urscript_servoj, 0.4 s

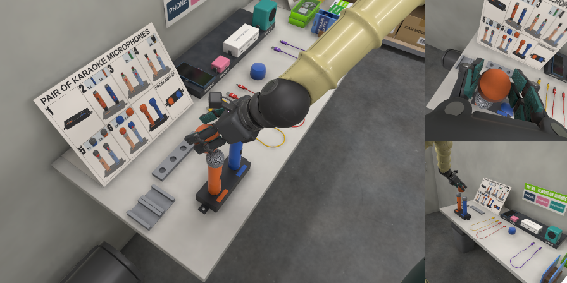R joints 134 9 58 118 69 44 98, 666 198 254, 61 30 -73, 43 -90 -1, 58. Torso joints 638. Base. Camera 287 469 815, 49 -38 -79, -61 -79 1
servoj([2.3417, 0.1526, 1.0106, 2.0560, 1.2053, 0.7761, 1.7039])
rq_move(124)
set_torso([0.638])
set_base([0.000, 0.000, 0.0000])

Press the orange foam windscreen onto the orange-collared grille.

servoj([2.3349, 0.1543, 1.0182, 2.1181, 1.1406, 0.8070, 1.7893])
rq_move(147)
set_base([0.000, 0.000, -0.0005])
